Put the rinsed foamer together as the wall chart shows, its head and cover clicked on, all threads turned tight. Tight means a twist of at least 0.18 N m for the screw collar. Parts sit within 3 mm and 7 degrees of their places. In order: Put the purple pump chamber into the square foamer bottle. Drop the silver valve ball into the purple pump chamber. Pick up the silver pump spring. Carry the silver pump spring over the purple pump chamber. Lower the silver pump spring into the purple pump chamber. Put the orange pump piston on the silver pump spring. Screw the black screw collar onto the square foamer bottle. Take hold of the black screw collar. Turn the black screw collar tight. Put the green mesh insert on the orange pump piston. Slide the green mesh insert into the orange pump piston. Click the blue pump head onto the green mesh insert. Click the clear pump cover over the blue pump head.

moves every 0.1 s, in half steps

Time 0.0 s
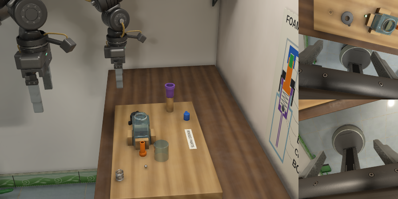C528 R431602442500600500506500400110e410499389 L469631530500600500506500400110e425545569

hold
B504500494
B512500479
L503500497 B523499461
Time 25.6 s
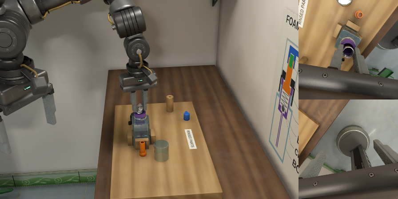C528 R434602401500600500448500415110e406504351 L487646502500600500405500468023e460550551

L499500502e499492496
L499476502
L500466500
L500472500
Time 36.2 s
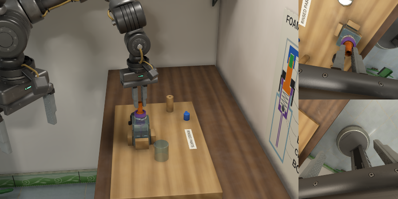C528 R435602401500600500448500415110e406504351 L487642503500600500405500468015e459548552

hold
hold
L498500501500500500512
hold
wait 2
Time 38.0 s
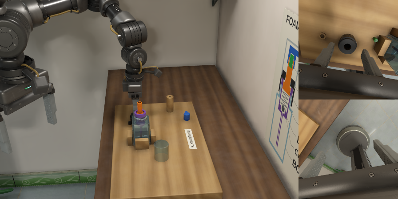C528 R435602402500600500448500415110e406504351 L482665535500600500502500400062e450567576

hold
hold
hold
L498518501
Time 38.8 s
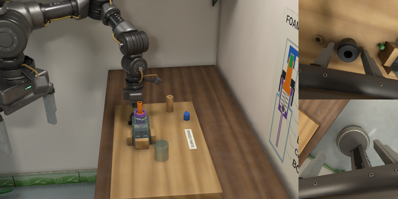C528 R435602401500600500448500415110e406503351 L482674535500600500507500400062e450574577

hold
hold
L500498500500500500476
L500500500
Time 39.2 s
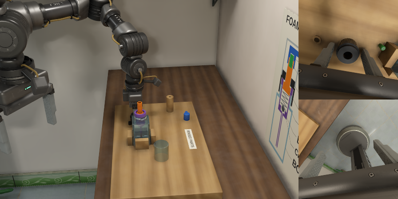C528 R435602401500600500448500415110e406504351 L482675535500600500507500400062e450575577

hold
hold
hold
hold
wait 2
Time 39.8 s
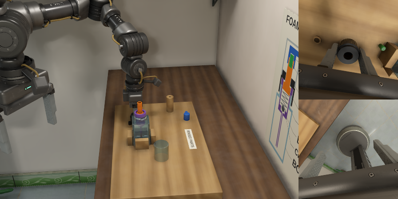C528 R435602401500600500448500415110e406504351 L482675535500600500507500400046e450575577

L499474498500506500500
L501446496500514500500
L502414487500524500500
L501396477500532500500e499436490
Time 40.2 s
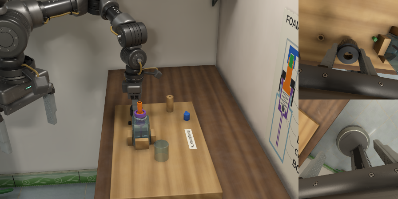C528 R435602401500600500448500415110e406504351 L482666534500600500498500400046e449570578

L504390463501536502500e504426478
L507392454501538502500e507424469
L510396443501538502500e511418453
L511400432500538500500e514418442
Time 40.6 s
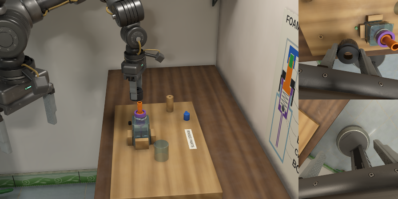C528 R435602401500600500448500415110e406504351 L484642524500600500470500405046e450555572

L510416422502538499500e518432434
L513434411500538500500e523442422
L514482413500534500500e529470423
L513528425500528500500
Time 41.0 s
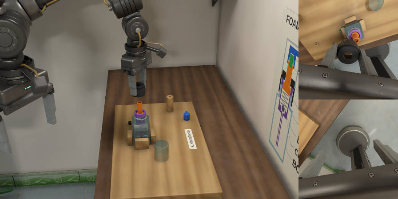C528 R435602401500600500448500415110e406504351 L486633507500600500447500415046e455543558

L507556454500518500500
L503554480
L499534498
L499514502
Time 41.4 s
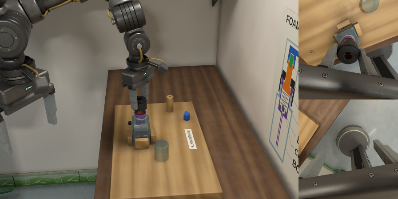C528 R435602401500600500448500415110e406504351 L487642503500600500442500418046e459548552

hold
hold
hold
hold
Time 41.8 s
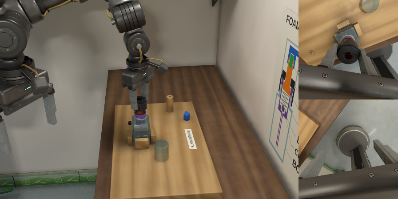C528 R435602401500600500448500415110e406504351 L487642503500600500442500418046e459549552

hold
hold
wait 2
L500502500
L501504502500496500500
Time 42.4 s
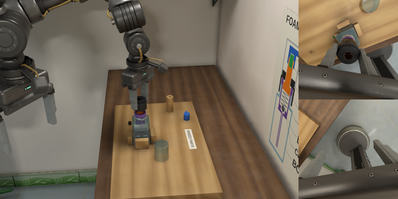C528 R435602401500600500448500415110e406504351 L487642503500600500442500418046e459549552

L501504502500488500500
L500504500500480500500
L499504498500472500500
L500504500500466500500
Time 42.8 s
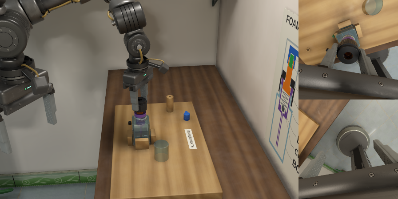C528 R435602401500600500448500415110e406504351 L487643503500600500453500412046e460550552

L500504500500464500500
L500504500500472500500e501502502
L498508501500484500500
L498510501500498500500
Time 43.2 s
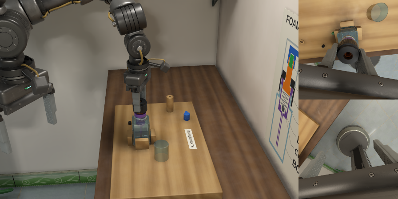C528 R435602401500600500448500415110e406504351 L487644503500600500471500404046e460551552

L498510501500512500500
L500508500500528500500
L500506500500542500500
L500504500500552500500
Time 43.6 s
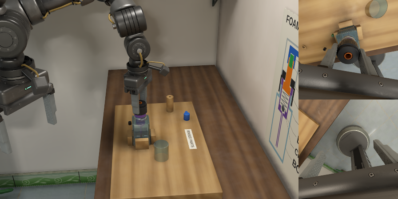C528 R435602401500600500448500415110e406504351 L487646503500600500456500410046e460552552

L500504500500554500500e500490492
L500504500500556500500
L500504500500556500500
L500506500
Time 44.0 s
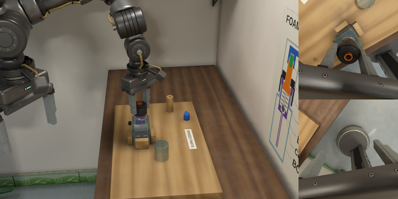C528 R435602401500600500448500415110e406504351 L487647503500600500426500433046e460551551

L500508500500494500500
L500508500500462500500
L500506500500448500500
L500504500500444500500
